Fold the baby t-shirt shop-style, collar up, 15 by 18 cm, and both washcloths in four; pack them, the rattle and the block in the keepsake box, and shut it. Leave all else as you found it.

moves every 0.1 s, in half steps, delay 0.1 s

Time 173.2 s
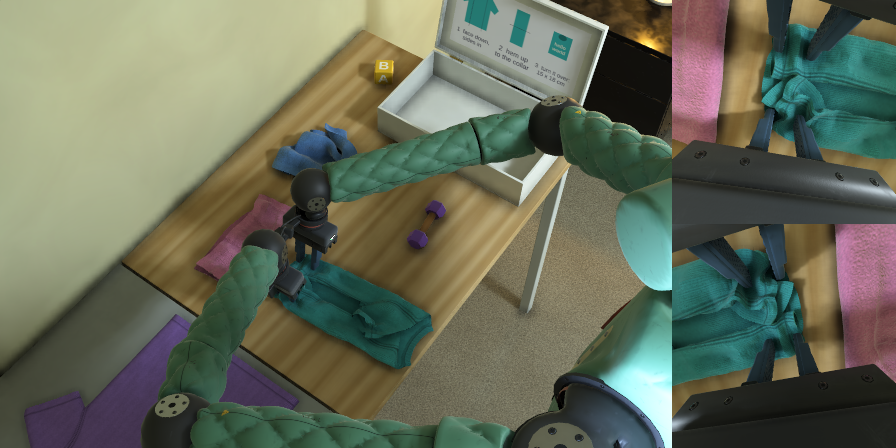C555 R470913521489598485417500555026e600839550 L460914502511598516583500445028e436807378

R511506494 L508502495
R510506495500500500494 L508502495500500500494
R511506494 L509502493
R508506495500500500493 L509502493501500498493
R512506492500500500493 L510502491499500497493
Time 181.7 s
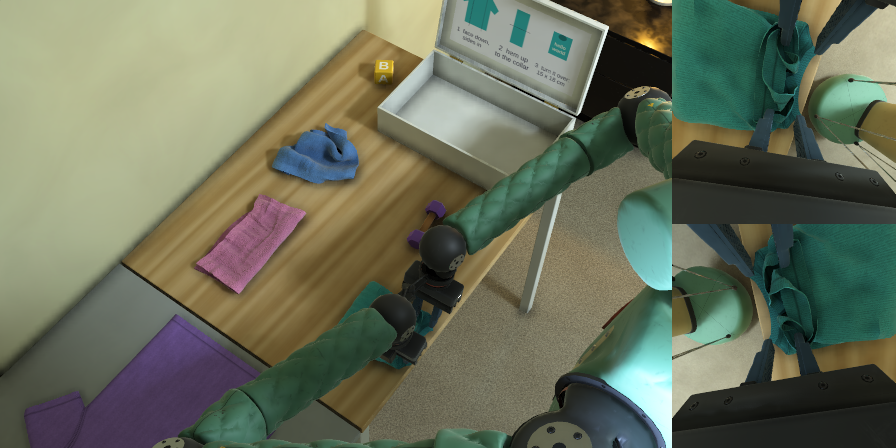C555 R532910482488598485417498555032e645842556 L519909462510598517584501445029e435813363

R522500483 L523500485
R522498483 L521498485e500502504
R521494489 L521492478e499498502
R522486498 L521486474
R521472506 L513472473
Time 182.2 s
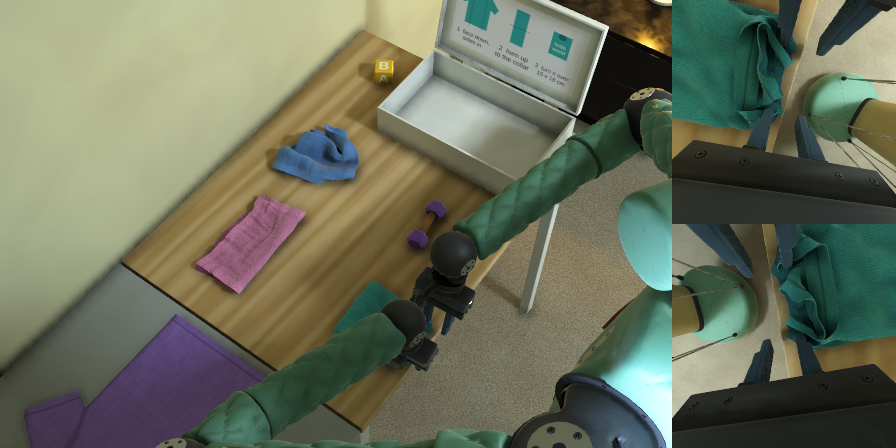C555 R538909478489598485417499555032e648842557 L524908457511598516584500445032e436814363

R519458512 L503460471
R516452513 L494452472
R513456511 L489456474
R510466508 L490466481
R507478505 L494478489
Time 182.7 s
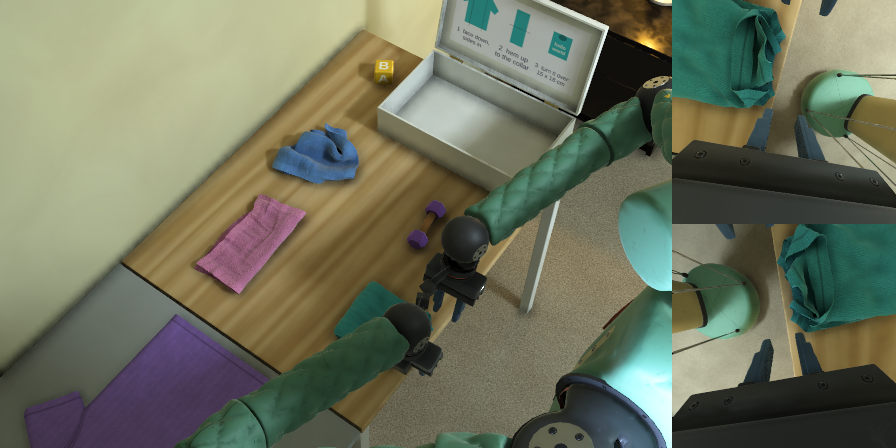C555 R542899482489598485417499555032e653836560 L524898451511598516584500445032e433808356

R504488501 L498488495
hold
hold
hold
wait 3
R499498497
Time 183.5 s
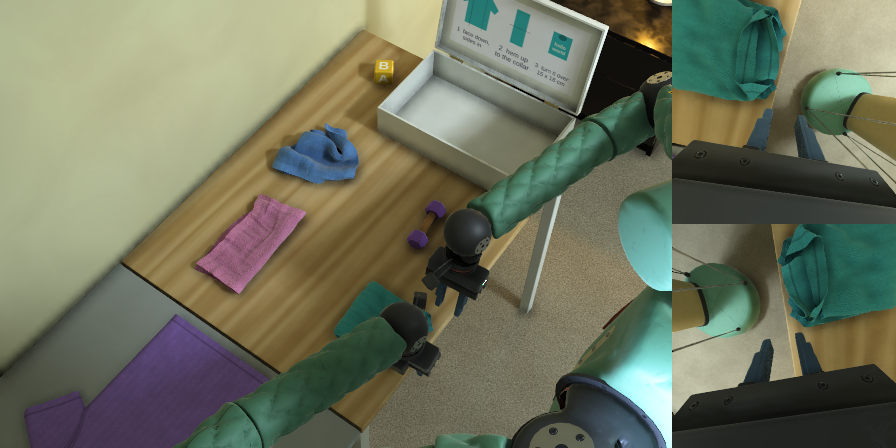C555 R543897482489598485417499555032e653835560 L523897450511598516584500445032e433807355

hold
hold
hold
R491498501501500498500 L493498508500500500497
R476498506501500498494e469498503 L481498521
R453500512503500499500 L466500538497500501495e498482527
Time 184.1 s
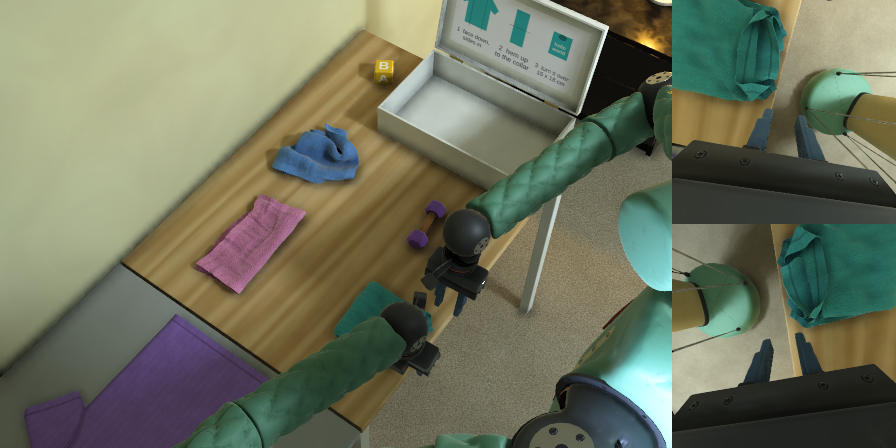C555 R541898483490598485417500555032e650835560 L522897451511598516584500445029e433807356

R435502518503500499490 L453502555497500501492e498476538
R425504522503500497500 L446506563497500503500e499482540
R425508522505500498497 L444510560497500503497
R431516518 L450516551
R440524515503500499500 L455524543499500502500
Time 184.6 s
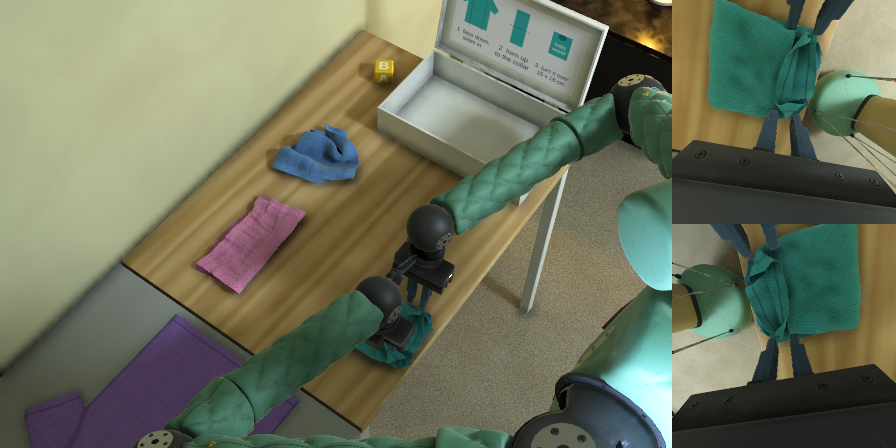C555 R523900488492599488417500555018e634837559 L509899466509599513583500445018e433803364

R459532512503500499500 L470534527499500502500
R473538509 L482538519499500502500
R488534504 L493534508
R497528501502500501497 L497528501499500502497e505512515
R501520498 L501520498
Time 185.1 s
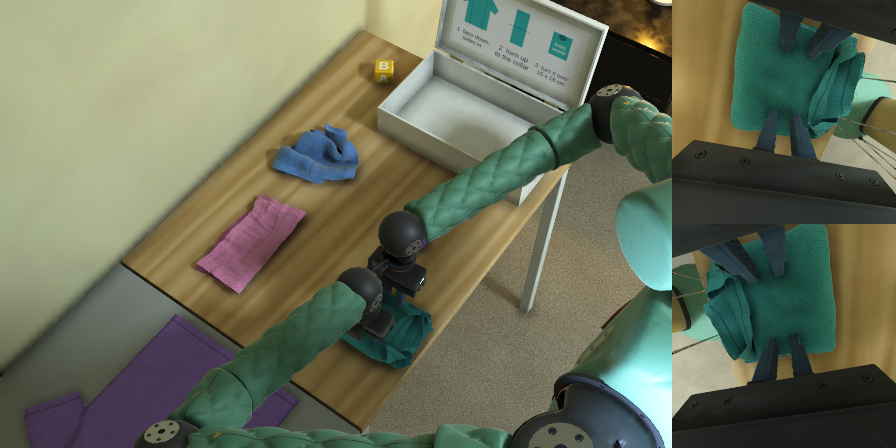C555 R515909491493599489417500555018e629841556 L503908472508599512583500445018e434807368

R501512498500500500509 L503512499500500500507
R503506497 L505506498
R508500495500500500519 L507500494500500500516
R512498492 L509498493
R510500491500500500509 L512498492500500500509
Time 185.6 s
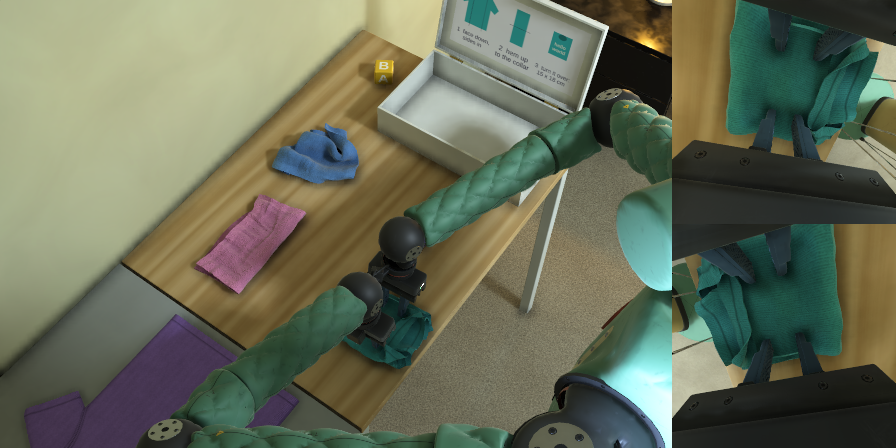C555 R516911490493599489417500555034e630842556 L503911472508599512583500445034e435808369

R509500493 L512498492
R509498493500500500509 L509498493500500500509
R512500492 L509498493
R512500492500500500509 L511498494500500500509
R512498492 L512498492
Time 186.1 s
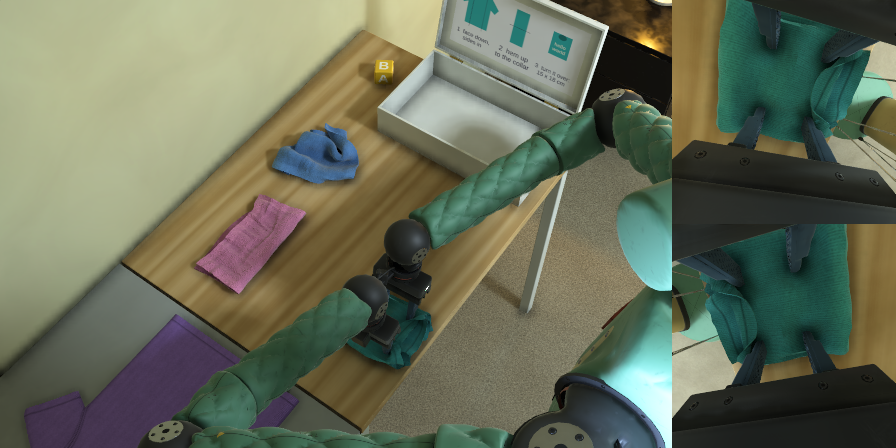C555 R518912489493599489417500555060e632842556 L506911470508599511583499445060e435809368

R509498493500500500509 L510498491500500500509
R509500493 L509498493
R509500493500500500510 L509498493500500500510
R512498492 L510498491
R511498494500500500509 L510498491500500500509
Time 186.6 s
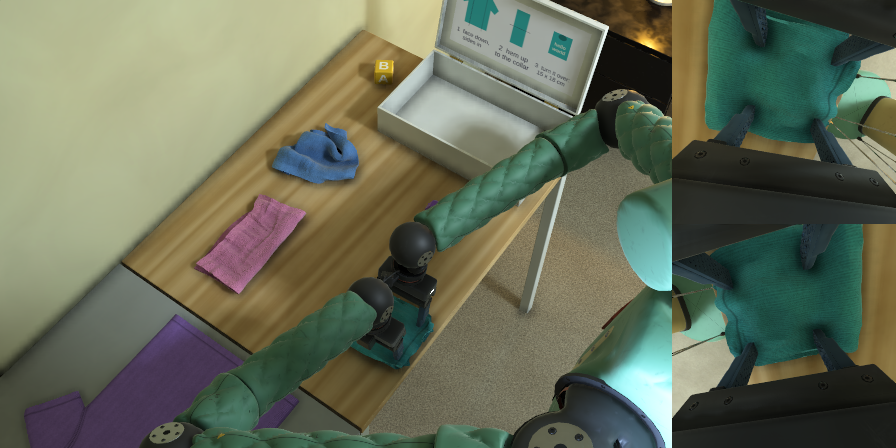C555 R520912487492599489417500555079e633843556 L508911469508599512583499445079e435809368

R509498493 L511498494
R509498493500500500509 L511498494500500500509
R510500491 L509498493
R510500491500500500509 L509498493500500500509
R510498491 L509498493
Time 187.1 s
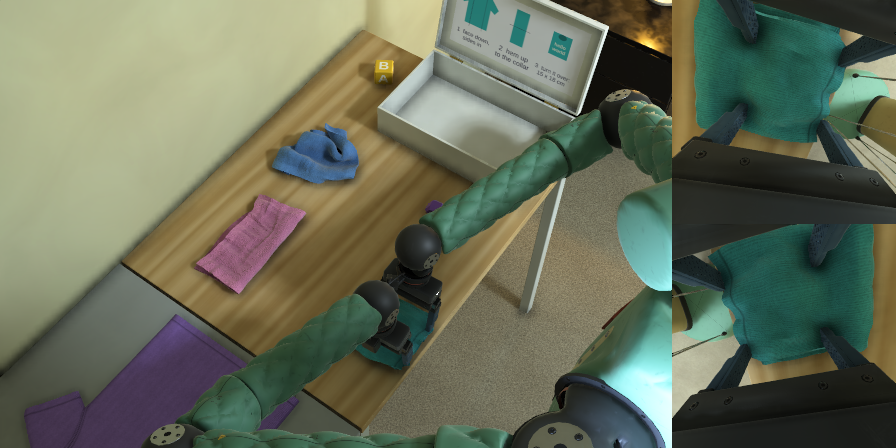C555 R523912486492599489417499555105e635843556 L511911467508599511583499445106e435810368

R509498493 L509498493
L507498494
R503498497
R503492497 L501492498
R503486497 L501484498
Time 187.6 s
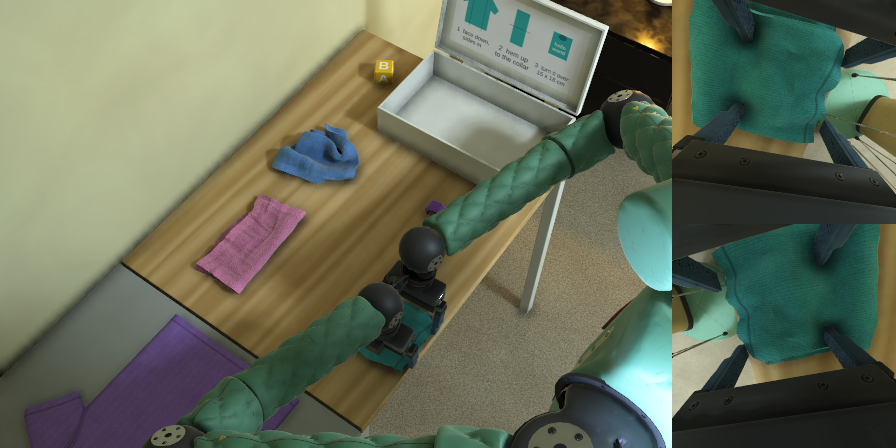C555 R524912485492599489417499555106e636843556 L512911466508599511583499445106e435810368

R501474498 L503472499e496482505
R500462500500500500497 L501462498500500500497
R503446508 L497448497
R510436519501500498497 L494438493500500500497
R519438533e518458524 L491438490
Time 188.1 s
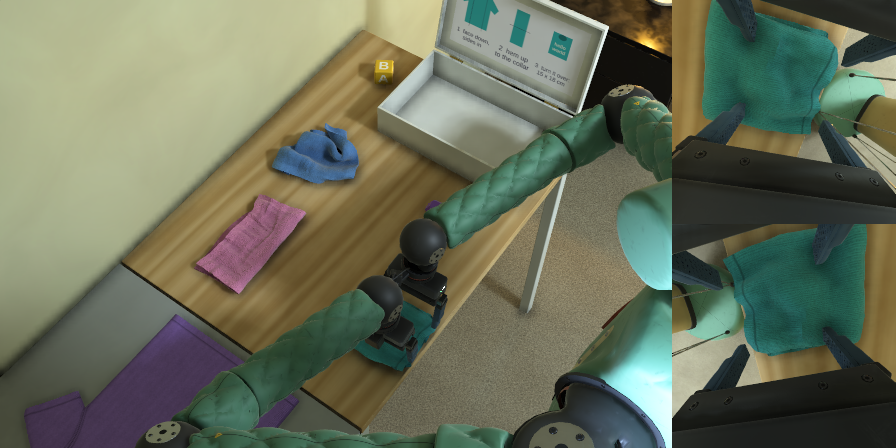C555 R525902486492599489417499555100e636838558 L511902466508599511583499445101e433804366

R524448544 L487448489
R522462538 L489464489
R516478525 L492480493
R508490514 L497490497
hold
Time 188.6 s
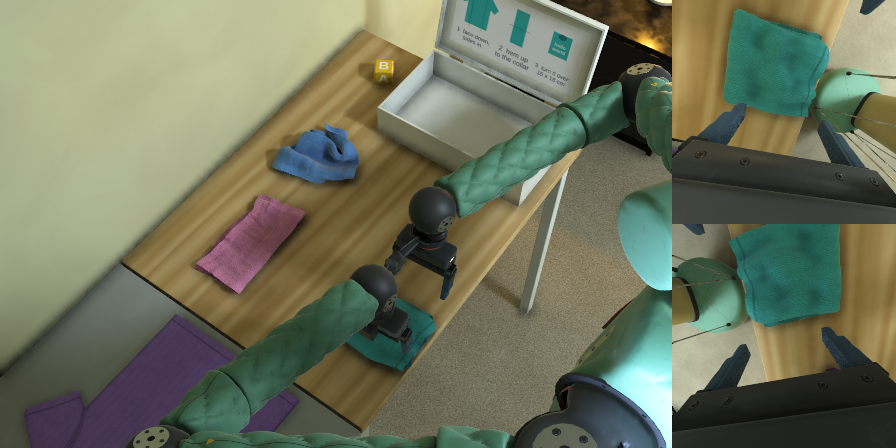C555 R529892495493599489417500555100e643831562 L509892464508599511583499445101e432799362

L501498498
hold
hold
R507498498501500503500 L503498499500494500500
R513498499502502505497 L503498503500488500497
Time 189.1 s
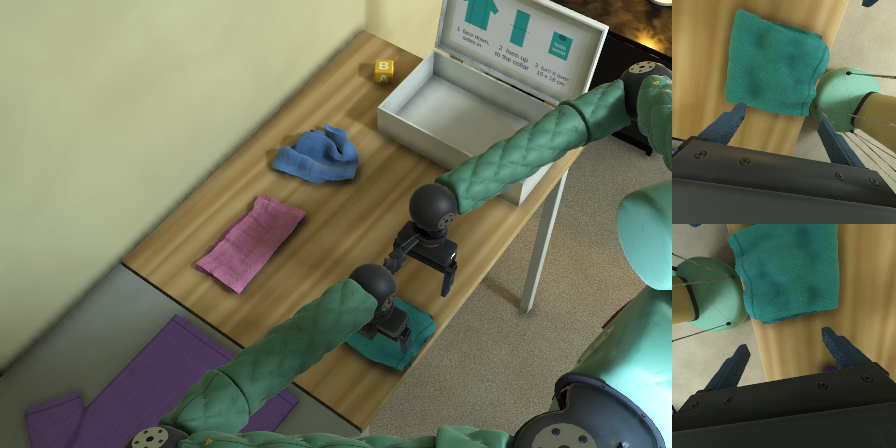C555 R529892495493599489417500555100e644831562 L509892464508599511584499445101e432799362

R523498496503504510500 L505498508498478499500e504504519
R530498495502504511500 L506498511496470499500e506508524
R536498495503504514500 L506500513494464498500
R534500494503502514496 L506502513494462498500
R533500492503502514500 L506502513494462498500
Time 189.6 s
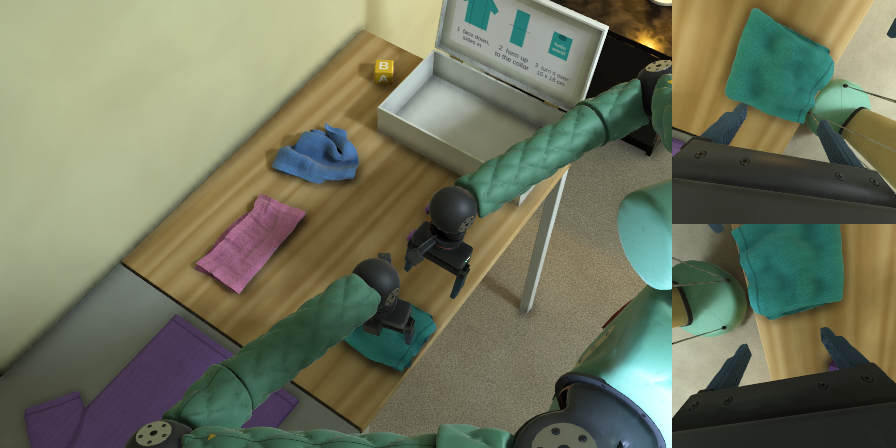C555 R536892495483598492419490557093e656830562 L510892467507599510594497467098e433802366

R532500489502504516500 L506502513494462498500
R531500486504504517500 L505504510494460498497
R527500485505504515497 L505504510494462500500
R526500482505504515500 L504504512494462500500e507516522
R524502482505504515500 L506504511496462499500e507516520
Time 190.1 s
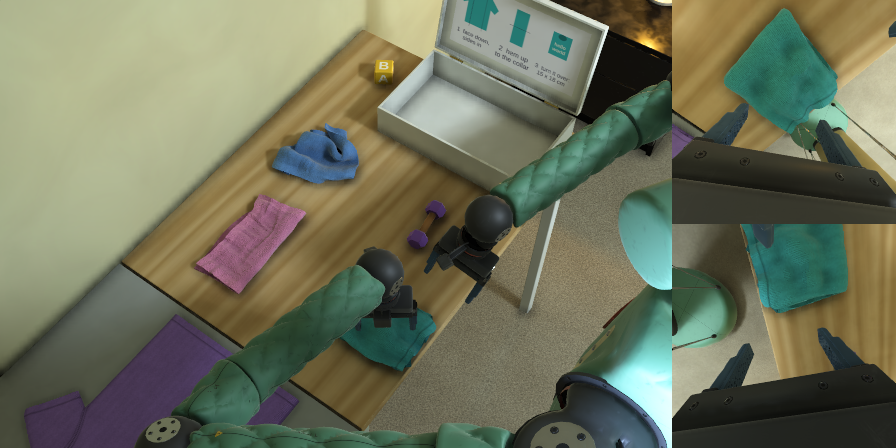C555 R544893492469595496423477559090e669830560 L511893471505600506600495503095e435807371

R522504481511504515500 L505504510496462499500
R521504478518504515496 L503506510496462500500
R520506471524506516500 L502508511497462501500
R520510471528506517500 L504510512497462501497
R519514469529506518500 L504512512497462501500
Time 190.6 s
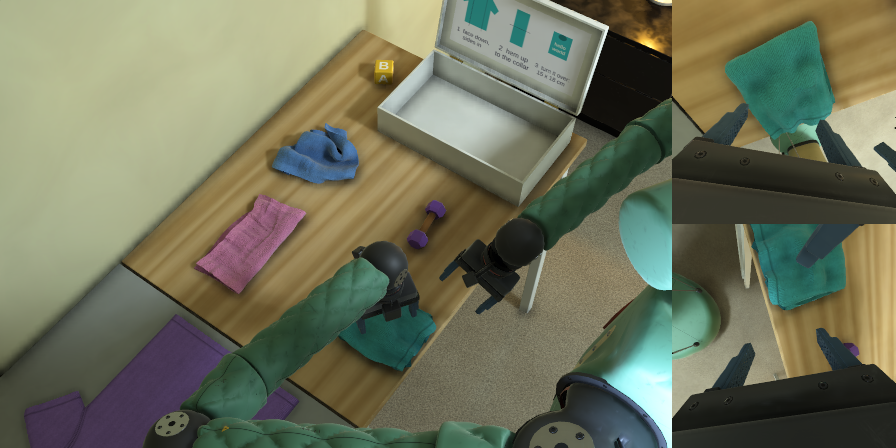C555 R550895487456589510430459558086e674837556 L512896475504600505593495537095e437813374

R517516468529506518496 L504514512497460501500e513522522
R513516466529506518500 L503516510495460502500
R510516468529506518500e489552468 L503518510496462500500
R510518468529506518500 L503518508497462501500
R508520469529506518497 L502516505497462501500
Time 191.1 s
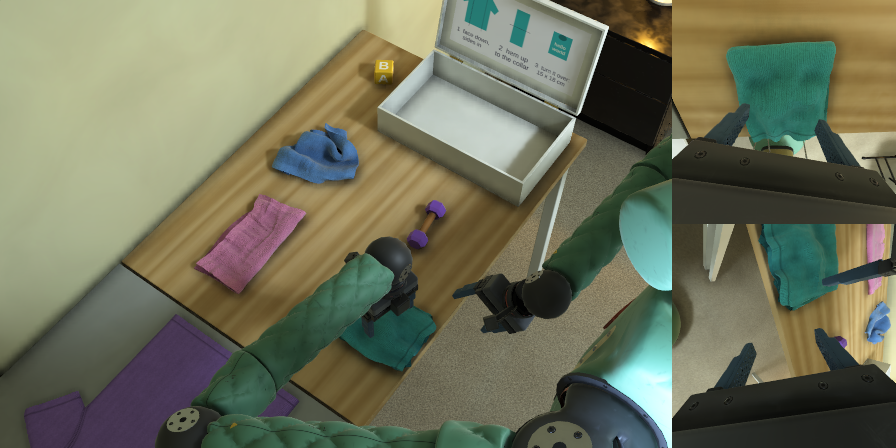C555 R554900479444575535441434547082e673851547 L513900478502600501574498567092e440819378

R504524463528504522500 L503522503497468501500
R500526457527502525500 L503526503499476502500
R495530453524502527500e484556457 L504530501499484502500
R491534451521502528500e478554457 L503534499500490500500
R491526462519500522500 L501530498
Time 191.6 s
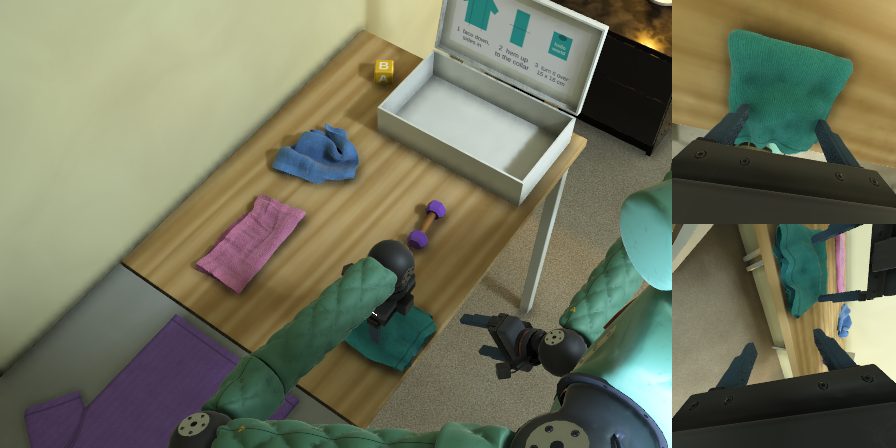C555 R553908468430549553461413529079e670867534 L514909479500600500556500583092e443826379

R495516474515500517500 L499522497
R499508487508500512500 L501514498500500500497
R502506490505498508500 L501508498
hold
R499498497
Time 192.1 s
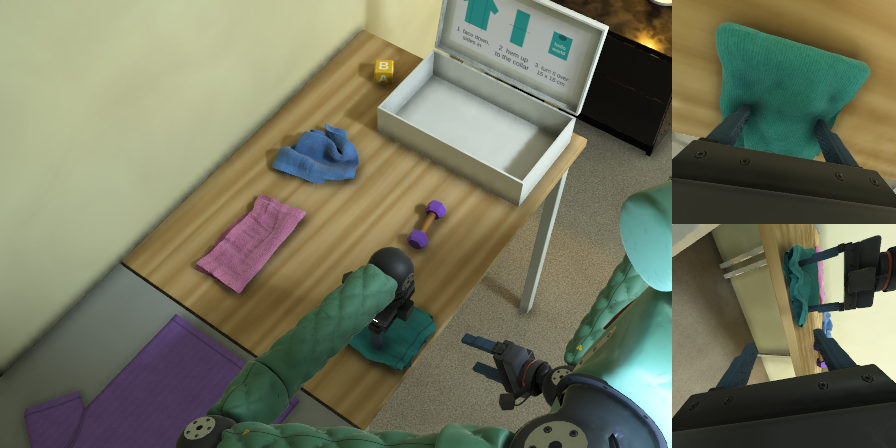C555 R553911464426537556470407522079e670870530 L514912479500600500555500583089e444828379

hold
hold
hold
hold
L498502499500504500500
L495502502500508500500
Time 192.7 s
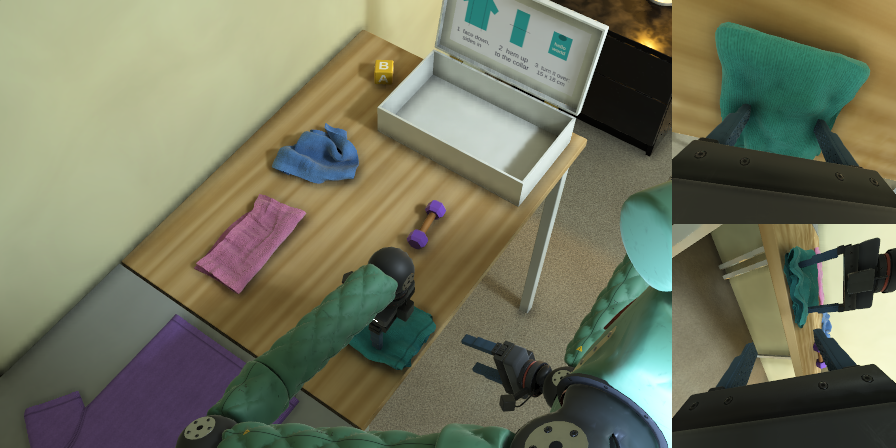C555 R553911464426537556470407522079e670870531 L513912480500600500556500583089e444828379

L490500505502516501500e496486509
L484500509502522501500
L481502510500526500500
L480502512500528500500
L480500512500530500500
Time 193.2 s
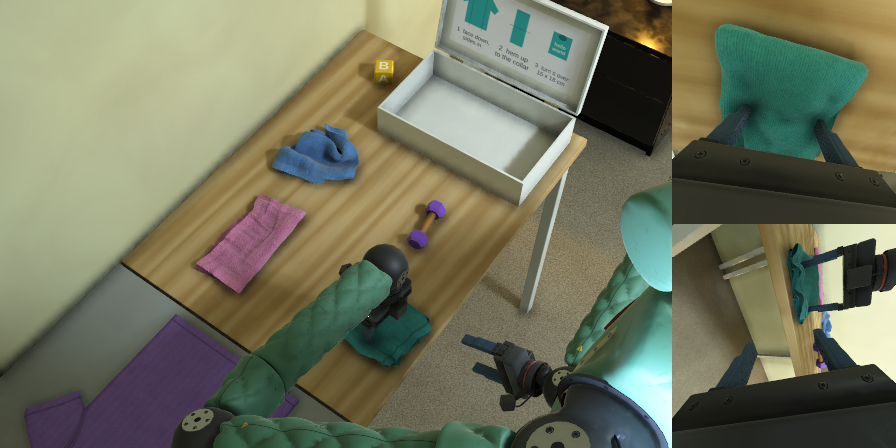C555 R553911464426537556470407522079e670870531 L510912482500600500571500571089e443824381

L480500512500528500500
L484502509500524500500
L489502506500518500500
hold
hold
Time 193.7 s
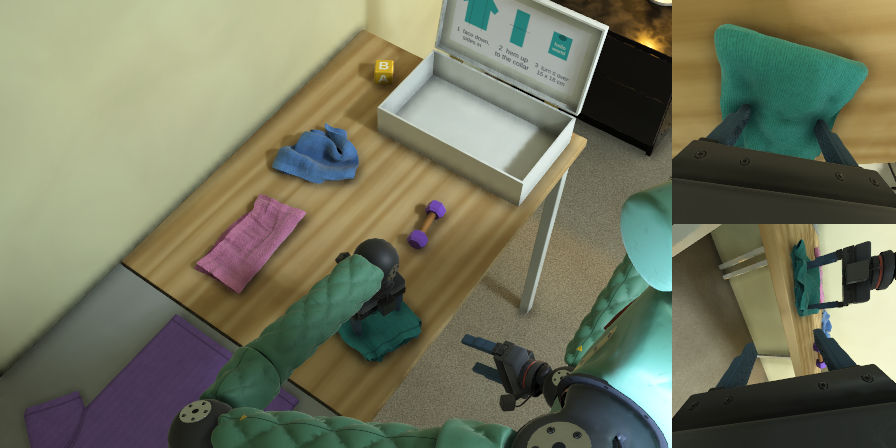C555 R553911464426537556470407522079e670870531 L507912485500600500582500557089e442821383

hold
L498500499502506501500
L498500499502512501500
L496502500500524500500e498488510
L496502500500532500500
L495500502500538500500
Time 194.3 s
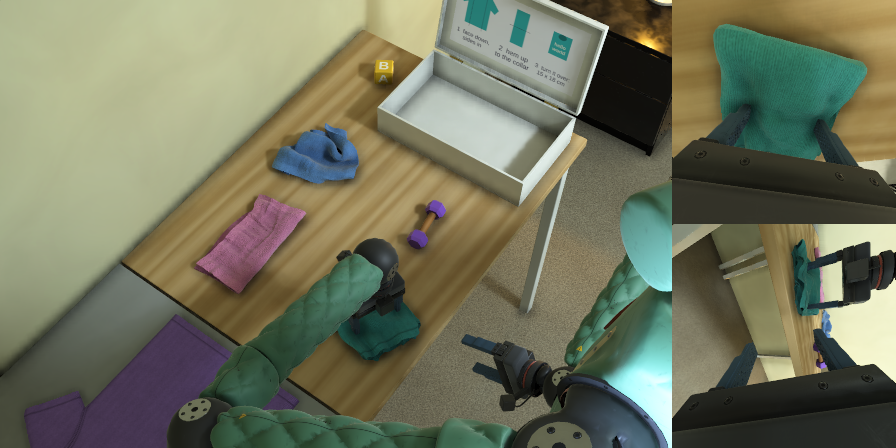C555 R553911464426537556470407522079e670870531 L506912485500600500588500547089e442819384

L497500501500540500500
L497502501500540500500
L498502499500540500500e499484514
L498500499500540500500
L498500499500540500500
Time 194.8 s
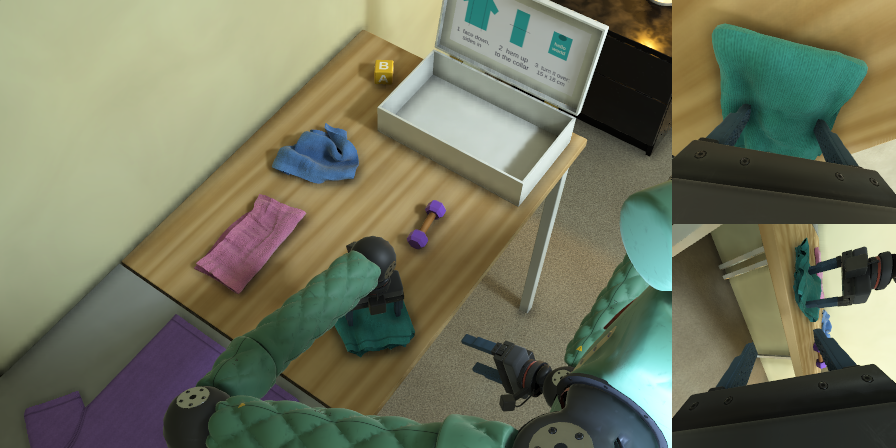C555 R553911464426537556470407522079e670870531 L505912486500600500599500514089e441814387

L499502497501540498500
L499502497501540498500
L501500496500540500500
L501500496500540500500e501484515
L501502498500542500500
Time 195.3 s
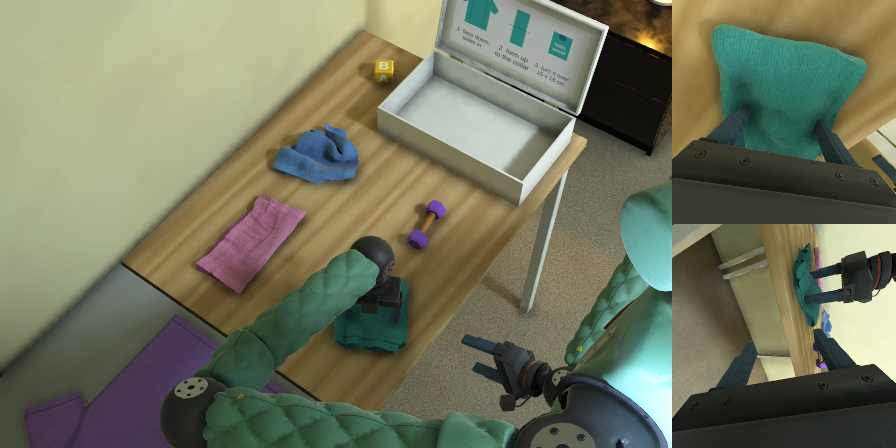C555 R553911464426537556470407522079e670870531 L505912486500600500598500479089e440811388

L501500498500540500500
L501502496500540500500
L501500496500542500500
L501500496500542500500
L501502496500540500500e501484515
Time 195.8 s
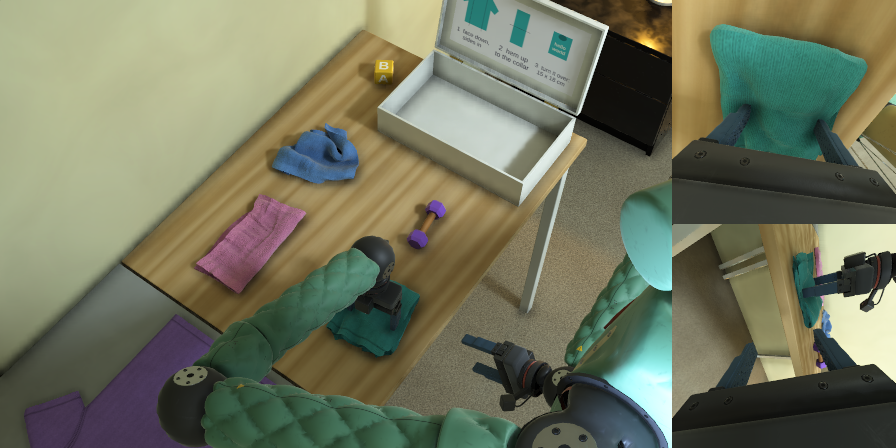C555 R553911464426537556470407522079e670870531 L505912486500600500584500445089e440807390

L501502496500540500500
L501500496500540500500
L501500498500540500500
L501502496500540500500
L501502496500542500500
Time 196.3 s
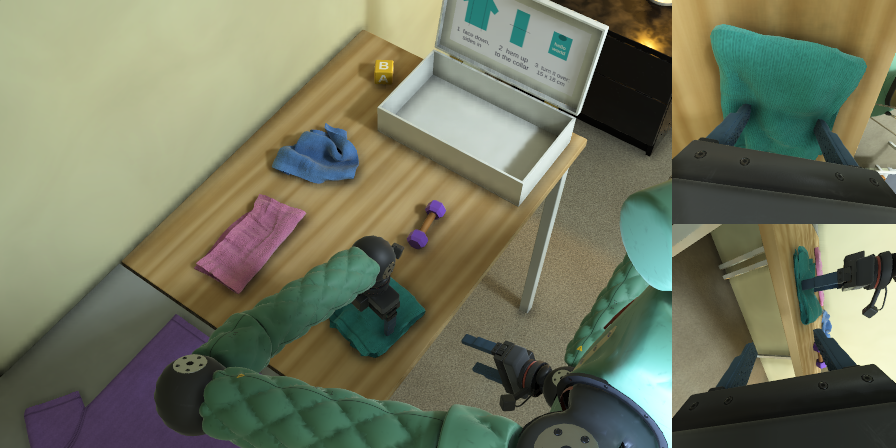C555 R553911464426537556470407522079e670870531 L505912487500600500560500420089e440803393

L501500496500540500500
L501500496500540500500
L501500496500540500500e502484516
L501500496500540500500
L501500496500542500500
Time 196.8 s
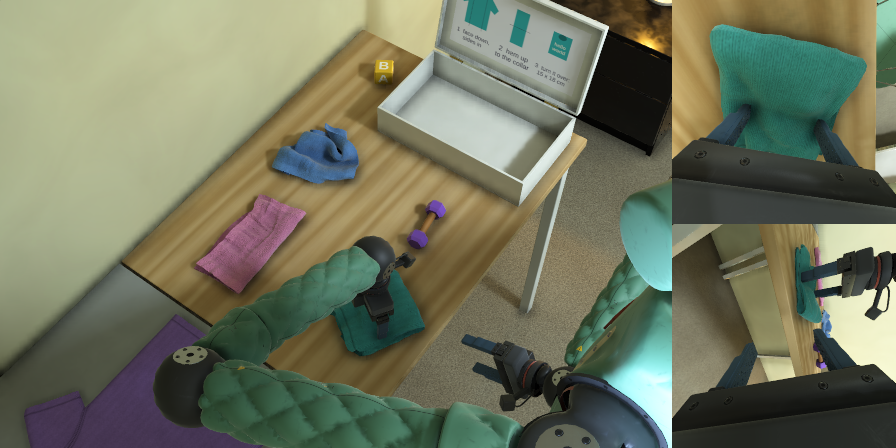C555 R553911464426537556470407522079e670870531 L505912486500600501528501404089e440799395

L502502494500540500500
L505500493500542500500
L507500492500540500500
L508502490500540500500
L509502488500540500500
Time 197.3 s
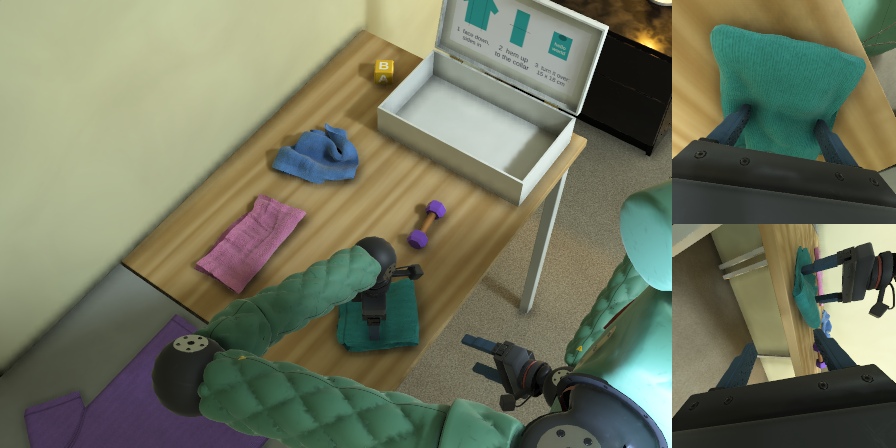C555 R553911464426537556470407522079e670871531 L506912486500600501493501400089e440796397

L511500489500542500500
L511500489500542500500e504486517
L511500487500540500500
L517500485500536500500
L522502481500534500500
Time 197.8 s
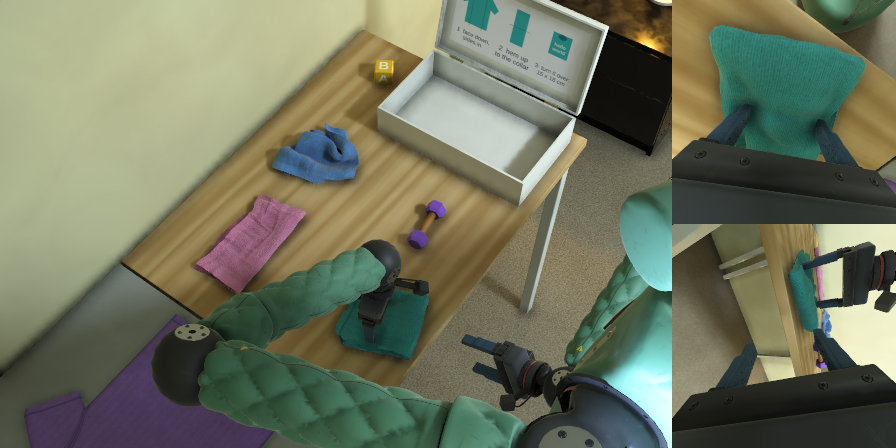C555 R553911464426537556470407522079e670871531 L508912484501600501458501409089e440792399

L526500478500528500500
L529500475500522500500
L532502472500514500500
L532502472500508500500
L530500473498504499500
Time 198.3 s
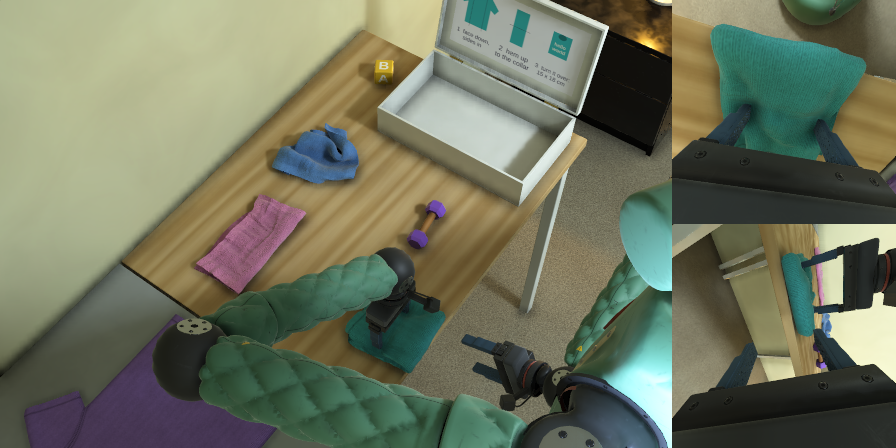C555 R553911464426537556470407522079e670871531 L515912479500600501441501419089e441792400

L529500475
L522500481500502500500
L516500487
L508502490
hold
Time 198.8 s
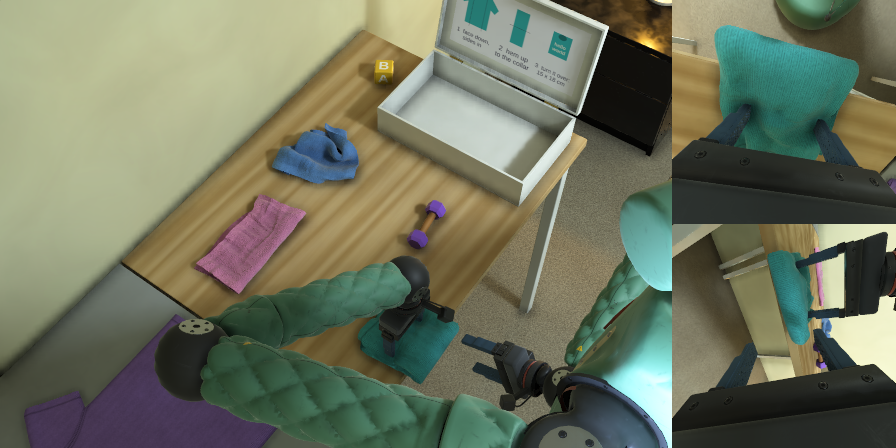C555 R553911464426537556470407522079e670871531 L521912475500600500440501420089e441793401

hold
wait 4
R491500490501500503497
R480502486504500506489
R460504480510500513500
R447506482515502517497e449530478
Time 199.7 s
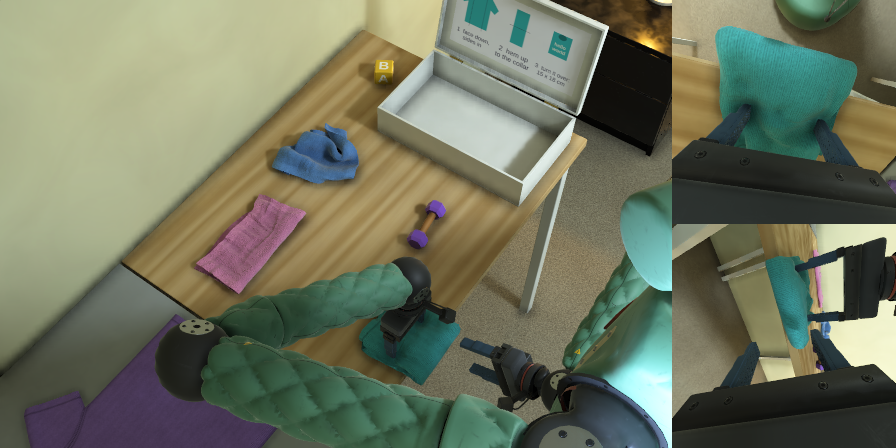C555 R550912463425534556473406520068e666874528 L521912474500600500440501420089e441793401

R447504492511500515500e449520487
R457502507507500509497e463504501
R466502517
R467500519501500503500 L501500496
R469498520501500503500
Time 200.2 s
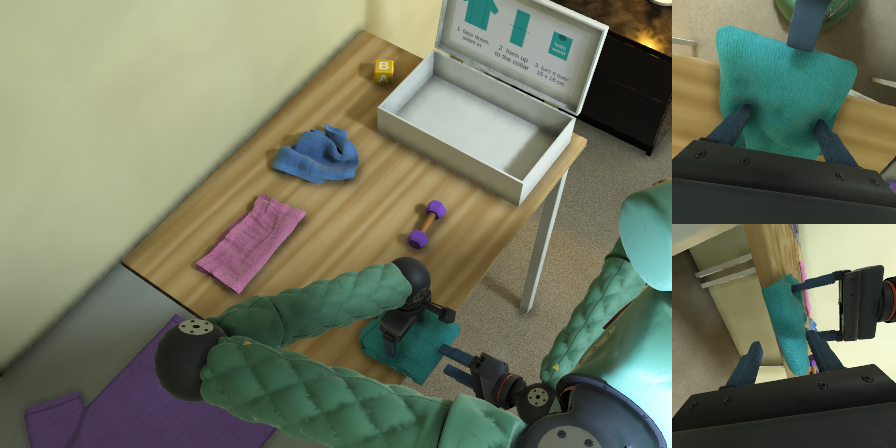C555 R538913464422522559482403513062e657876526 L521912474500600500440501420089e441793401

R471498519502500501497
R480498514502500501500
R488498508
R495498502
hold
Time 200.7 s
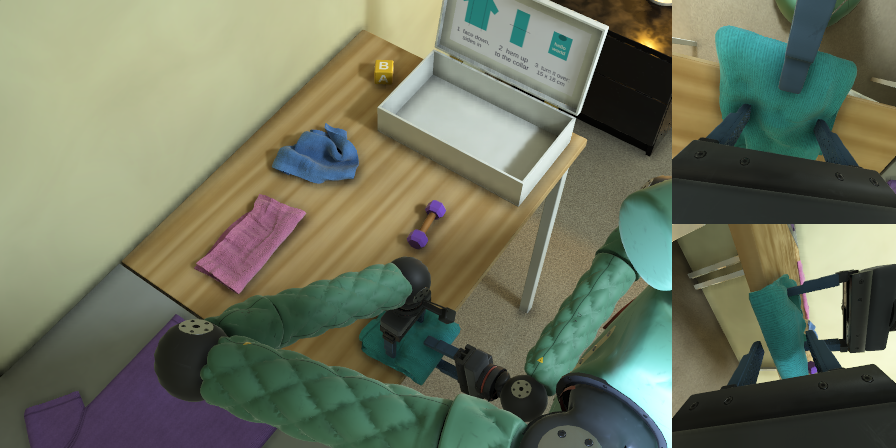C555 R532913468422521559483402512059e655876527 L521912474500600500440501420089e441793401

hold
R501498498500500500485
hold
hold
hold
R501496498500500500485
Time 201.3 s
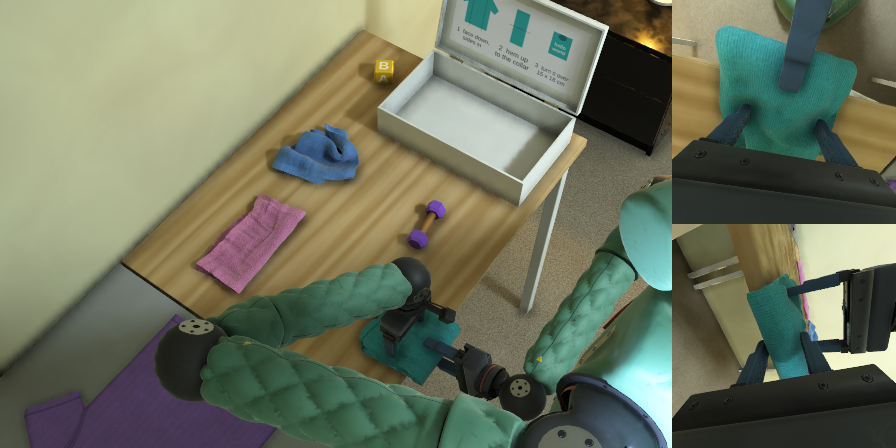C555 R532913468422521559483402512044e655876527 L521912474500600500440501420089e441793401

hold
hold
hold
R500498496502500501490
R500498496502500501490
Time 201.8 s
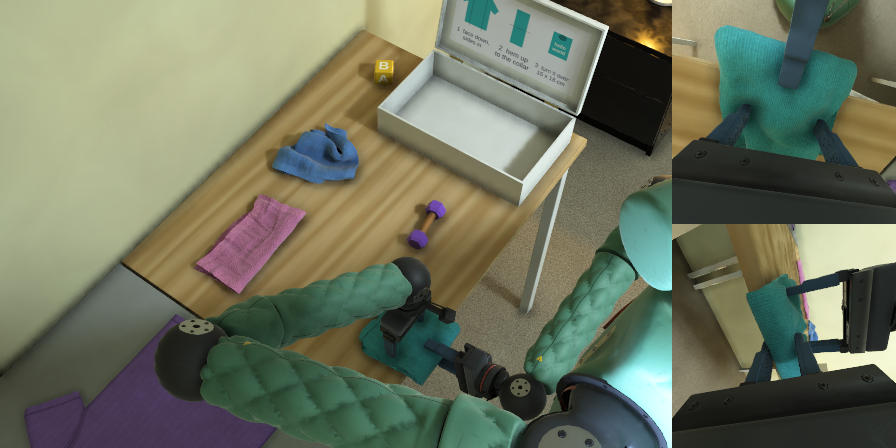C555 R532913468422521559483402512020e655876527 L521912474500600500440501420089e441793401

R501498498500500500496
hold
R501498498
hold
R499498497500500500492
R501498498500500500492
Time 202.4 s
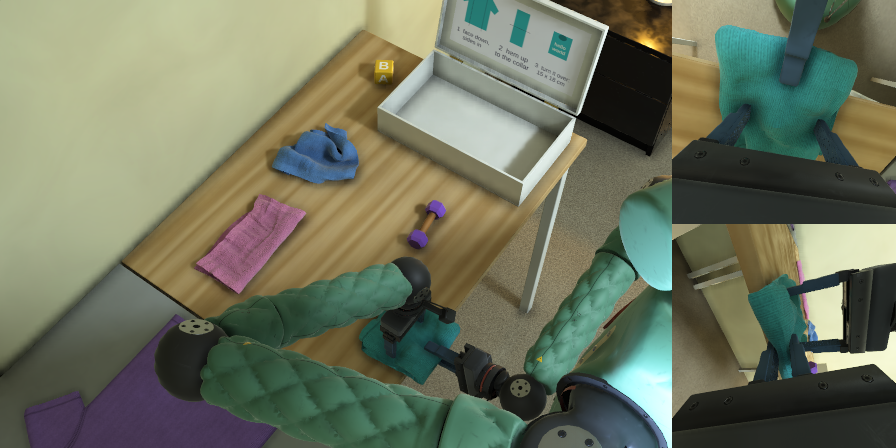C555 R532913468422521559484402512008e655876527 L521912474500600500440501420089e441793401

hold
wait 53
L501494496
L501482496
L499466497e497476501
L496452499
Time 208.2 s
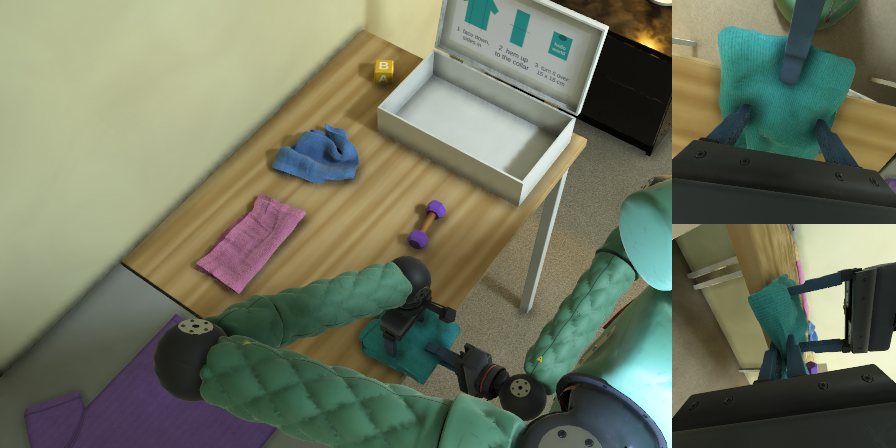C555 R532913468422521559484402512008e656876527 L521910474500600500440500420089e441791401

L492444499500492500500
L487442495500480500497
L470442488500472500500
L452448481500466500500
L435458475500464500500
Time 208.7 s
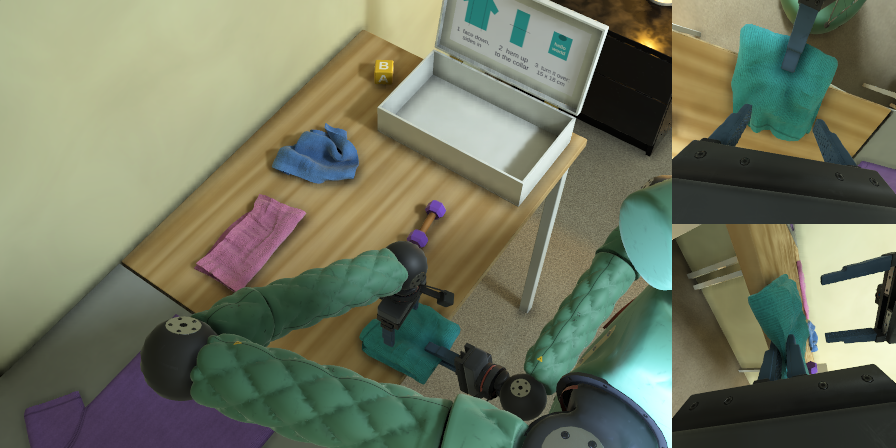C555 R532913468422521559484402512008e656876527 L516896473500600500453501412086e436782392

L430464471500466500500e477474431
R499494497499500497500e490494509 L445474476500476500500
R501488498496500494500 L463480484500484500496
R500476500492500488500 L462478483498480499500
R497466503488500482500 L449474478498474499497
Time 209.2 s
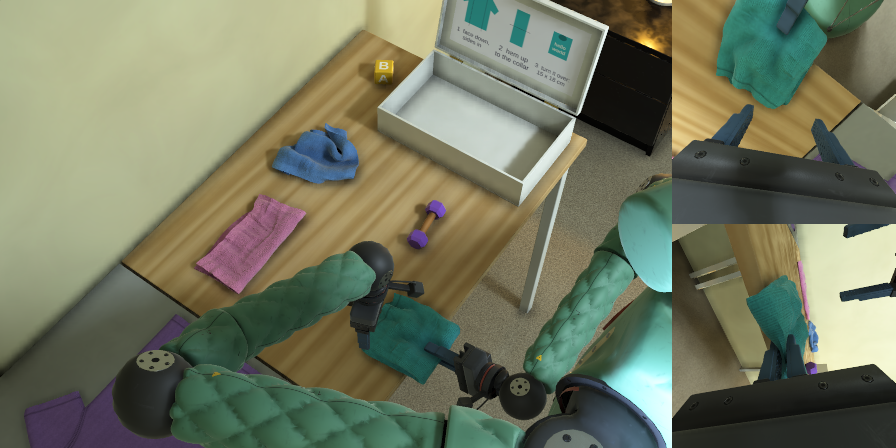C555 R532912468423524559481403514008e655875529 L502889468501600501476501403082e432777377

R495458502485500479500 L441472475500470500500
R492456503483500478500 L439474474503468499496
R489454506482500476500e475480525 L443478476503466499500
R483454511482500476500e466478527 L448482480501466496497
R479454515480500473500 L451484483501466496500
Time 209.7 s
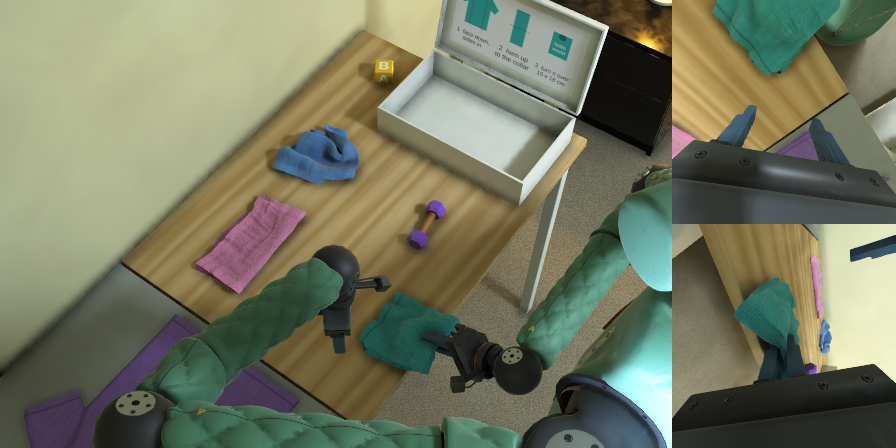C555 R530901469430548553462412528008e651870534 L486883461502600501504501400072e429774360

R478454517479500472500 L451486483503466497496
R478456517480500473500 L458488486503468497500e497498458
R479458515480500473500 L464492488501468496497
R480460518479502472500 L468492490501468496500
R479464520479502472500 L473494492501468496497
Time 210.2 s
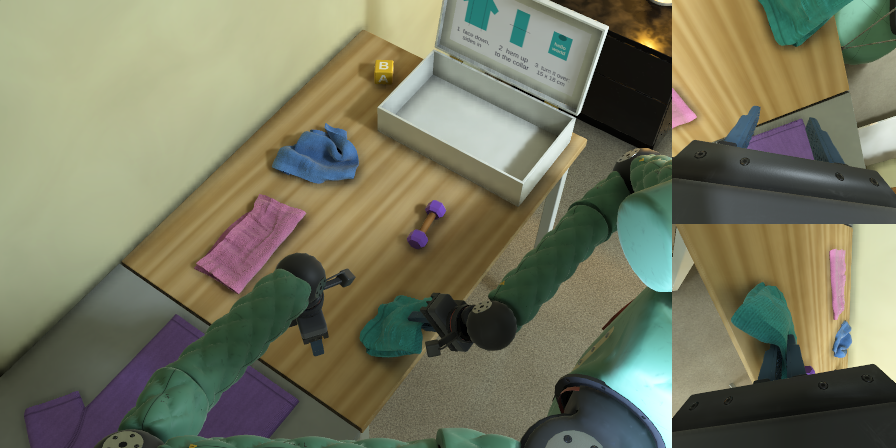C555 R523890474445572542442431543008e641865539 L474880458505600504535503406065e429774348

R479464520480500473500 L475494492501468496500
R478464519479500472500 L476494495502470494497
R479462520479500472500 L478494496502470494500
R481460521479500472500 L483496495501470496496e500502489
R482454523479500472500e451472515 L484496496501472496500
